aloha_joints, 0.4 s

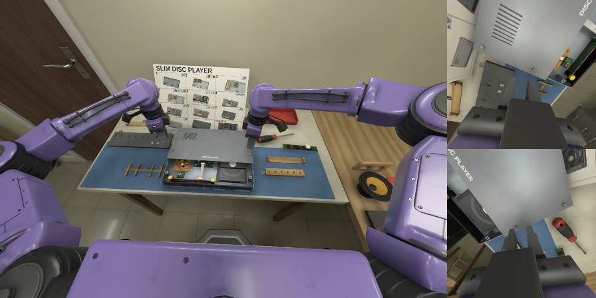R joints 119 26 55 96 -36 -83 8, 493 -98 99, -8 1 -100, 95 -31 -8, 24. L joints 90 56 91 98 -48 -116 3, 508 266 98, -9 -1 -100, -97 -22 9, 24. Torso joints 665. Base. Head 2 55. Camera 122 2 590, 57 2 -82, 4 -100 0
[1.562, 0.977, 1.596, 1.707, -0.834, -2.020, 0.054, 0.26, 2.085, 0.450, 0.958, 1.677, -0.625, -1.452, 0.134, 0.26, 0.665, 0.000, 0.000, 0.000, 0.038, 0.967]

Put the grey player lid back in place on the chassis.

[1.499, 0.908, 1.645, 1.569, -0.873, -2.039, -0.251, 0.26, 1.984, 0.502, 0.997, 1.561, -0.658, -1.539, -0.225, 0.26, 0.664, 0.000, 0.000, 0.000, 0.038, 0.967]
